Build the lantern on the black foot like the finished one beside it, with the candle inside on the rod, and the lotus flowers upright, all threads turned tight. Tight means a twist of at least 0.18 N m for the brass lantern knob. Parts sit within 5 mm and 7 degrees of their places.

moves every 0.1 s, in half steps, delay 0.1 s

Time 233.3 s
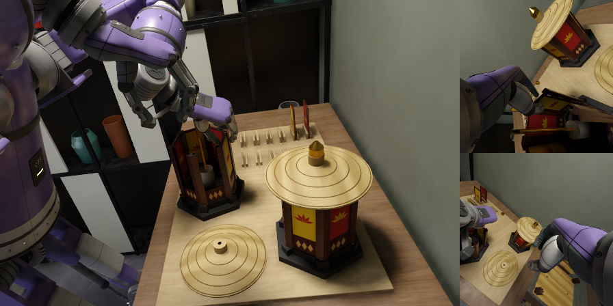C533 R467548357500600500598500518034t515522624i521572625m504571625r488572622e424515280 L480594411510593536401506514008t515470625i515437625m507456571r490460566e453518466

Lm499500502
hold
L500498500m500500502
L500488500
L501474502
L510462511501498502500m500501501
L523460524
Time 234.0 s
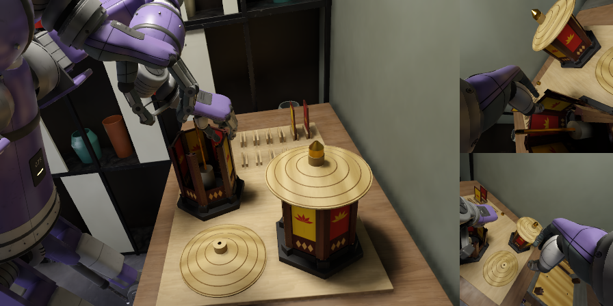C533 R467548357500600500598500518034t515522624i521572625m504571625r488572622e424515280 L480591411510593536401506514008t515470625i515437625m506456573r490460566e452516466

L542476545501496502500e475488546
L558498568501496502500e473502553
L570516580501496502500e474516557
L576522585501496502500e475522554
L576528587501494502500e481526544
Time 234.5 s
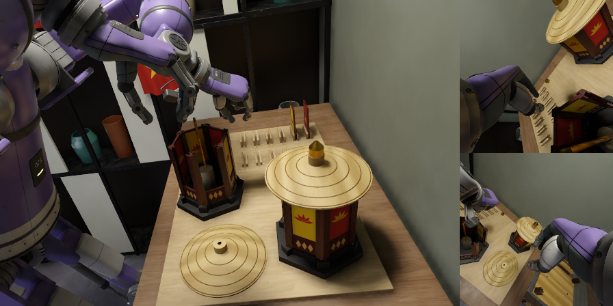C533 R467548357500600500598500518034t515522624i521572625m504571625r488572622e424515280 L492587424508593536401504511008t515470625i515437625m506457574r490460566e446515478

L574528585e484526535
L576526585500496500500e488522527
L576526585501496502500
L576524587500496500500
L576526587500496500500
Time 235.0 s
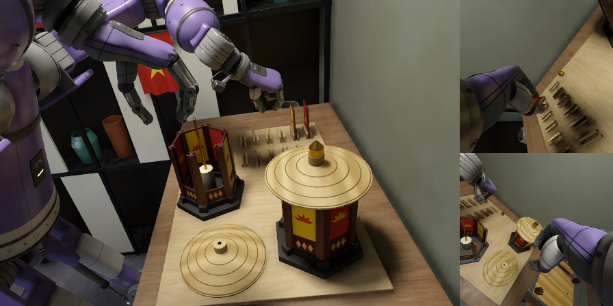C533 R467548357500600500598500518034t515522624i521572625m504571625r488572622e424516280 L512594446504593537400502506008t515470625i515437625m506457574r490460566e443522486

L576528587500494500500
L576528585501494502500e517526486
L575528581e522524478
L570528574500498500500
L550530557500496500500
